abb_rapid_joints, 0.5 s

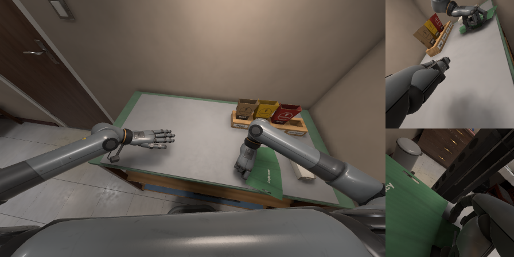R joints 7 62 -31 122 91 -96 -109, 323 -246 19, 2 5 -100, -89 45 0, 25, tips 17 18 108, 27 75 109, 6 45 65, -13 42 58. L joints 7 78 -35 132 85 -37 -32, 418 169 76, 6 -14 -99, -34 93 -15, 28, tips 58 -103 74, 33 -143 96, 6 -153 101, -22 -144 97. Torso joints 666. Base. Camera 123 -3 631, 59 -2 -81, -4 -100 0
T_ROB_R: MoveAbsJ [7.4,62.2,-31.1,121.6,90.7,-96.4,-108.8], vmax, fine, tool0;
T_ROB_R: g_MoveTo 25.3;
T_ROB_R: Set_thumb [17.4,18.2,107.8];
T_ROB_R: Set_index [26.6,75.4,108.6];
T_ROB_R: Set_middle [5.6,44.7,65.3];
T_ROB_R: Set_ring [-13.5,42.1,58.4];
T_ROB_L: MoveAbsJ [7.4,77.7,-34.5,131.6,85.1,-36.6,-32.3], vmax, fine, tool0;
T_ROB_L: g_MoveTo 28.1;
T_ROB_L: Set_thumb [57.8,-103.2,73.8];
T_ROB_L: Set_index [33.3,-142.9,96.4];
T_ROB_L: Set_middle [5.6,-152.7,101.5];
T_ROB_L: Set_ring [-21.9,-144.2,97.2];
Set_torso [665.9];
Set_base [0.0,0.0,0.0];

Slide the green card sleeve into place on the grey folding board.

T_ROB_R: MoveAbsJ [13.3,52.6,-29.7,112.5,88.8,-87.8,-88.1], vmax, fine, tool0;
T_ROB_R: g_MoveTo 9.7;
T_ROB_R: Set_thumb [17.3,21.1,106.8];
T_ROB_R: Set_index [25.7,72.3,107.8];
T_ROB_R: Set_middle [5.6,44.8,65.4];
T_ROB_R: Set_ring [-13.3,41.8,58.7];
T_ROB_L: Set_thumb [57.7,-103.2,73.8];
T_ROB_L: Set_index [33.4,-142.5,96.6];
T_ROB_L: Set_ring [-21.6,-143.3,97.6];
